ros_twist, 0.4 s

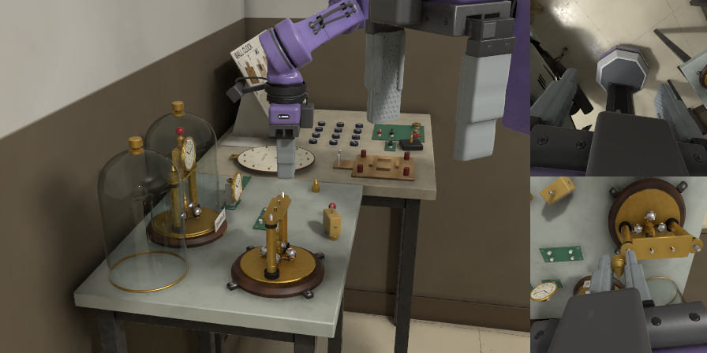R 380 -389 174, 0 0 -100, 53 85 0, 17. L 531 125 414, 0 0 -100, 0 -100 0, 94. Base. Camera 836 473 551, -40 -84 -37, -90 44 -2

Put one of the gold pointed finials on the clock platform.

right_twist: {linear: {x: 0.043, y: 0.050, z: 0.017}, angular: {x: 0.00, y: 0.01, z: 0.72}}
right_gripper: {position: 0.000}
left_twist: {linear: {x: 0.000, y: 0.000, z: 0.000}, angular: {x: 0.00, y: 0.00, z: 0.00}}
left_gripper: {position: 0.094}
cmd_vel: {linear: {x: 0.000, y: 0.000}, angular: {z: 0.000}}
